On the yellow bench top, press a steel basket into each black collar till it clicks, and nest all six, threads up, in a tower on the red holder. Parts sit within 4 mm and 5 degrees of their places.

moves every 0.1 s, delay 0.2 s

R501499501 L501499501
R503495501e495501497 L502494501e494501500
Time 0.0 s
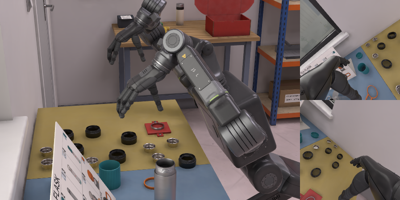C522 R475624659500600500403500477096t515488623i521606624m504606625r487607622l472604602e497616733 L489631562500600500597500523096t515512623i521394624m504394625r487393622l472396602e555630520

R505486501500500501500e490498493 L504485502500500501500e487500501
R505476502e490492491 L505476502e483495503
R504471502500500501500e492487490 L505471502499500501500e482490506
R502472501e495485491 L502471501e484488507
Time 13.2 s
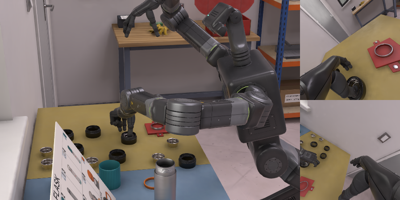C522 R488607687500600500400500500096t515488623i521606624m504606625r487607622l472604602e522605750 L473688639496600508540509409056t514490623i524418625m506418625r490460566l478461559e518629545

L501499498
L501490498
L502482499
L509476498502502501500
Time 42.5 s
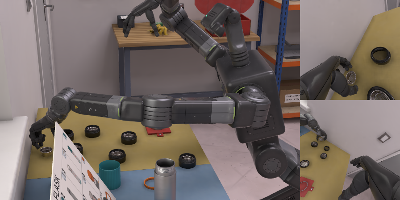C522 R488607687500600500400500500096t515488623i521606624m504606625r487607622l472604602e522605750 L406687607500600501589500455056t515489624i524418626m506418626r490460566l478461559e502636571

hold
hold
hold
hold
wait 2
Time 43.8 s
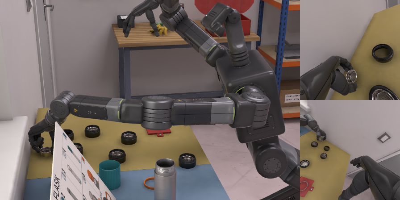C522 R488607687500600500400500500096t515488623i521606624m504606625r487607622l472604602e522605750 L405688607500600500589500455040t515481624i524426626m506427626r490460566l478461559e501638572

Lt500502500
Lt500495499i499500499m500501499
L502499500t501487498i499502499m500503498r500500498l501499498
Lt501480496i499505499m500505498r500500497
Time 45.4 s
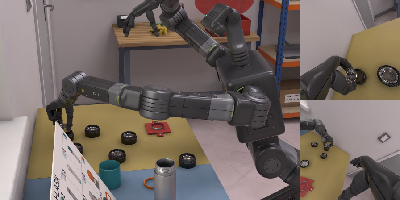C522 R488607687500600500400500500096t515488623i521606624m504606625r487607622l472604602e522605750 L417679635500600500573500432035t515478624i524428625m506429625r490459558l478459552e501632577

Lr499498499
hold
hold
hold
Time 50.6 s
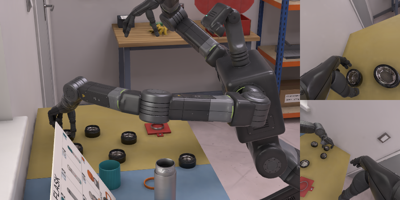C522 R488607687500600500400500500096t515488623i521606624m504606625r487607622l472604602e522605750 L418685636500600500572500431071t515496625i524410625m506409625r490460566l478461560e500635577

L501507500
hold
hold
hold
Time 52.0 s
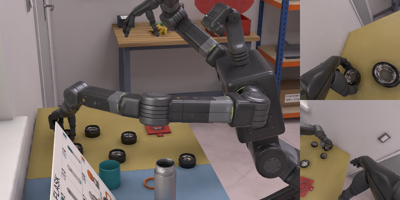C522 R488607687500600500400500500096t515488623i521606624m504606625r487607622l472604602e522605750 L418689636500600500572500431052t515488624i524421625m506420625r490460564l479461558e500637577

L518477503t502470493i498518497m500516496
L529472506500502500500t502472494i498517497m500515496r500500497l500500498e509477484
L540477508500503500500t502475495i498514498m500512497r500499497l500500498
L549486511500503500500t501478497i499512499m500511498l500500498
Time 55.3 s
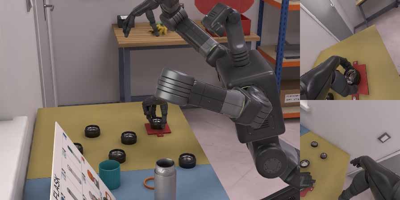C522 R488607687500600500400500500096t515488623i521606624m504606625r487607622l472604602e522605750 L502685656500600500557500418052t515488624i524422625m506421626r490457556l478459551e513613561

Lt500501500i500499500m500499500
L501499499t500502500i500498500m500498500
L501497499t500502500i500498500m500498500
L499493497t500505500i500493500m500493500r500501501l500501501
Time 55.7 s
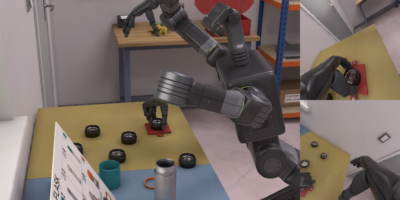C522 R488607687500600500400500500096t515488623i521606624m504606625r487607622l472604602e522605750 L502687656500600500557500418055t515490625i525420626m506420626r490457556l478459551e513614561

L494489494t500507500i499490500m500491500r500501502l501502503
L482487483t500505500i499492500r500502506l501502505e512498481
L470488471r500501504e517502472
L462495462r500501507e517510469
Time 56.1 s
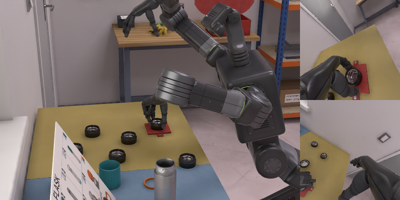C522 R488607687500600500400500499096t515488623i521606624m504606625r487607622l472604602e522605750 L501684655500600500557500418069t515496625i524411626m506412626r490458558l478460553e516613557

L460504460l500500502
L461511462r500501503
L465514466r500500502l500500502
L477513477
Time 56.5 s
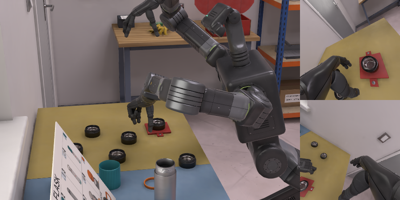C522 R488607687500600500400500499096t515488623i521606624m504606625r487607622l472604602e522605750 L487683641500600500557500418072t515497625i524410626m506410626r490460564l479461556e521617547

L489510489l501500502
L497505497
hold
hold
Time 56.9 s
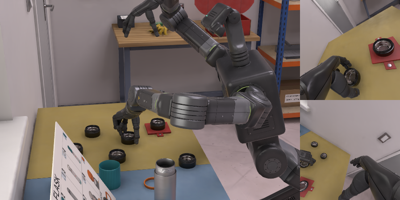C522 R488607687500600500400500500096t515488623i521606624m504606625r487607622l472604602e522605750 L476688631501600500557500418073t515497625i524410626m506410626r490460566l478461558e523624542

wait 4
L501498501
hold
hold
hold
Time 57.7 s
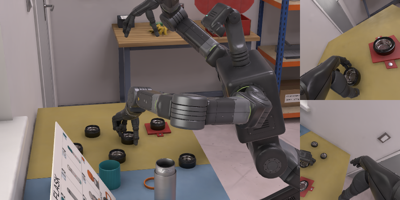C522 R488607687500600500400500500096t515488623i521606624m504606625r487607622l472604602e522605750 L476689631500600500557500418073t515497625i524410626m506410626r490460566l479461559e522624542

Lt500495500i500504500m501505500
Lt500489500i500510500m501511500
Lt500489500i500511500m500512500
Lt500491500i500509500m500505500
Lt500502500
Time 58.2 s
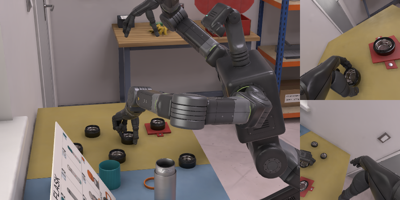C522 R488607687500600500400500499096t515488623i521606624m504606625r487607622l472604602e522605750 L476689631500600500557500418056t515489625i524418626m507419626r490460566l479461559e522624542

Lt500495500i500502500m500504499r500500499
Lt501482498i499507499m500510497r500500497l500500498
Lt502469494i499512498m499515496
L502495501t502468493i499514498m499515496r500500497l501500497
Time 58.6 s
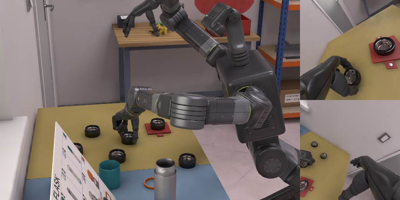C522 R488607687500600500400500499096t515488623i521606624m504606625r487607622l472604602e522605750 L476689631500600500557500418054t515490625i524420626m506420626r490460566l479461559e522624542

L504486503t502467492i499516497m500517495r500500497
L513477511500498500500t502469493l501499498e502483506
L526472524500496500500t501471494i498515498m500516496r500500497l500500498
L537476534499495500500t501474495i498513498m500514497l500500498
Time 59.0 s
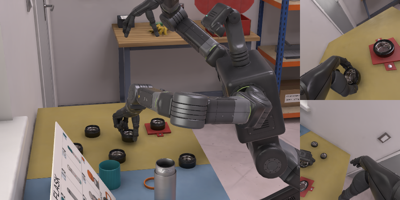C522 R488607687500600500400500500096t515488623i521606624m504606625r487607622l472604602e522605750 L477685632500600500557500418051t516487624i524421625m506421625r490460562l479461556e523623542

L542485539500495500500t501478496i498511498m500512497r500499497l500500498
L541494538500495500500t501481497i499509499m500511498r500499497l500499498e490475532
L540498537500495500500t501483498i499508499m500510498l500499498
L532500528500496500500t501484498r500499498
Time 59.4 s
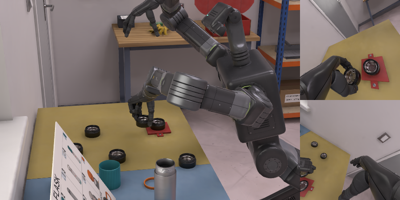C522 R488607687500600500400500500096t515488623i521606624m504606625r487607622l472604602e522605750 L492677646500600500563500422052t515488624i524421625m506421625r490459559l479460553e521612549

L519501516t501482498l500499499
L508501506501499500500t501479497i499510499m500511498l500499499
L503502501t501477496i499511498m500512497r500499499
L501502500t501476496
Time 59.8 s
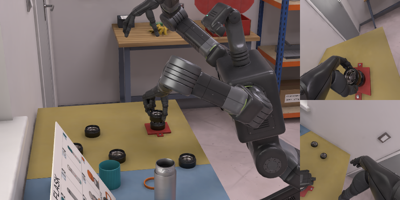C522 R488607687500600500400500500096t515488623i521606624m504606625r487607622l472604602e522605750 L502678656500600500566500425052t515488624i524421625m506421625r490458557l478459552e518605562

hold
Li499511499r499499499
hold
hold
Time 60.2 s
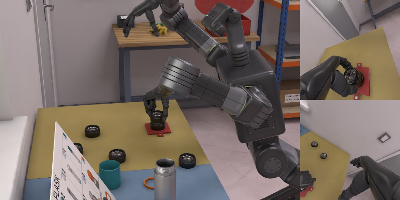C522 R488607687500600500400500499096t515488623i521606624m504606625r487607622l472604602e522605750 L502679656500600500567500425052t515488624i524421625m506421625r490458556l478459551e517606562

hold
L501499499
hold
L501499499
Lt501477497m500512498
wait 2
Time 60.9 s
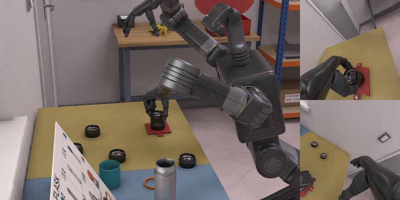C522 R488607687500600500400500500096t515488623i521606624m504606625r487607622l472604602e522605750 L502679656500600500567500425052t515488624i524421625m507421625r489457556l478458551e517606562

L501500500500502500500
L501500500500504500500t502479497i498510499
L501501500500509500500i498509499m500511498
L501502500500513500500t502480497
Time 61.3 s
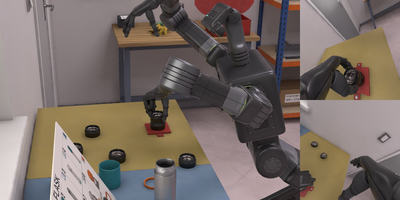C522 R488607687500600500400500500096t515488623i521606624m504606625r487607622l472604602e522605750 L502679656500600500566500425052t515488625i524421625m507421626r489457556l478458551e517606562

L500502500500515500500t501480497
L501502500500513500500e499506495
L501500500500508500500
Lt500479497
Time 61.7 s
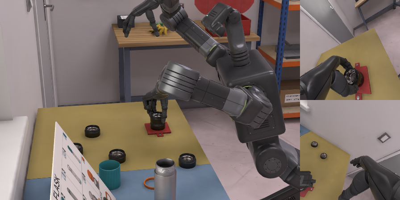C522 R488607687500600500400500500096t515488623i521606624m504606625r487607622l472604602e522605750 L502680656500600500553500415052t516488625i524421626m507421626r489457556l478458551e516609560

hold
hold
L501501500t500484498i499507499m500508498
L500503500t500495500i500502500m500503500
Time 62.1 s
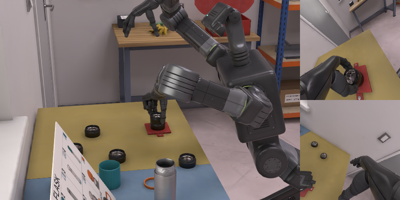C522 R488607687500600500400500499096t515488623i521606624m504606625r487607622l472604602e522605750 L502680656500600500546500411052t516488625i524421626m507421626r489457556l478458551e516610559

L501503500t500501500i500499500m500499500
L501502500t500501500i500499500m500499500
L501500500t500501500i500498500m500498500
L501497500t500502500i500498500m500498500
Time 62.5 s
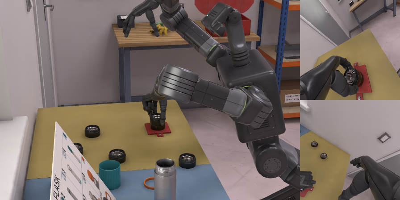C522 R488607687500600500400500500096t515488623i521606624m504606625r487607622l472604602e522605750 L502681656500600500547500411055t515490625i524420626m507420626r489457556l478458551e516610559

L500490499t500505500i500494500m500493500r500501501l500501501
L498484499t500508500i500491500m500490499r500501502
L491481498t500505500m500492499r500502506l501502505
L483482497r500501504l501501504
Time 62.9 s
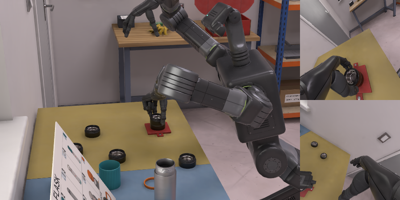C522 R488607687500600500400500500096t515488623i521606624m504606625r487607622l472604602e522605750 L502680656500600500547500412060t515492625i524417626m507417626r490457556l478459551e516610559

L473489494r500501507l501502504e500505496
L464495493l501500504e497509496
L455499491r500501504e493514499
L448499490500499501500r500500502l500500502e490517502
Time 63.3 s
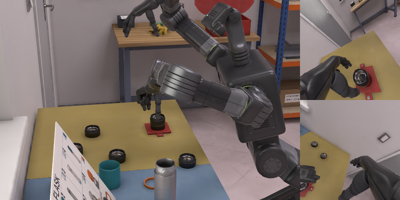C522 R488607687500600500400500500096t515488623i521606624m504606625r487607622l472604602e522605750 L493674655500600500547500411072t515497625i524410626m507409625r490459563l478461556e517611557

L445499490l500500501e488518505
L445499490500499500500l500500501e487517508
L444500490
L446503490
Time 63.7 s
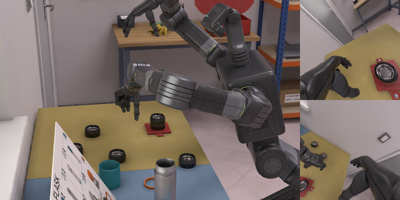C522 R488607687500600500400500500096t515488623i521606624m504606625r487607622l472604602e522605750 L474674651500600500547500412072t515497625i524410626m507409625r490460566l478461559e514616558

L452511491500499501500
L459519492e487519515
L469525493
L478526495
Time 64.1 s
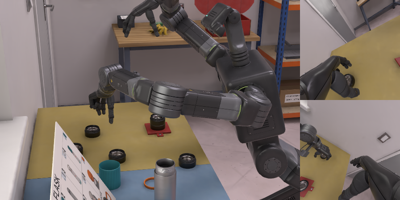C522 R488607687500600500400500500096t515488623i521606624m504606625r487607622l472604602e522605750 L452676647501600500548499412072t515497625i524410626m507409625r490460566l478461560e508625563

L488522498
L495516499
L500508499
L501502499
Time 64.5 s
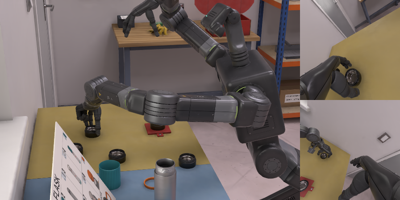C522 R488607687500600500400500500096t515488623i521606624m504606625r487607622l472604602e522605750 L441686645501600500548500412072t515497625i524410626m507409625r490460566l478461560e504632567

hold
L501499500
Lt500498500i500502500m500503500
Lt500493500i500507500m500508500
Lt500489500i500511500m500512500
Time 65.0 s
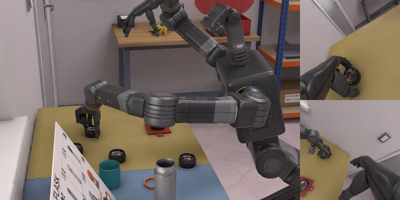C522 R488607687500600500400500499096t515488623i521606624m504606625r487607622l472604602e522605750 L441689645500600500548500412072t515497625i524410626m507409625r490460566l478461560e504633567

Lt500489500i500511500m500510500
Lt500497500i500504500m500505500
Lt500497500i499502500
Lt501484498i499507499m499507498r500500498l501500498
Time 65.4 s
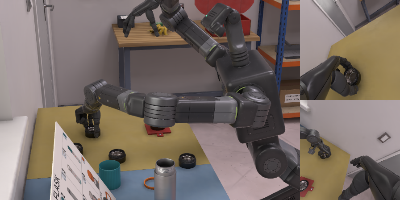C522 R488607687500600500400500500096t515488623i521606624m504606625r487607622l472604602e522605750 L441689645500600500548500412054t515489625i524420626m507420625r490460566l478461560e504633567

Lt501471495i499513498m499513497r500500497
L502497500t502468493i499515497m499515496l501500497
L506490501t502467493i499517497m500517496r500500497l501500497
L512480502500499500500i498517497r500500497
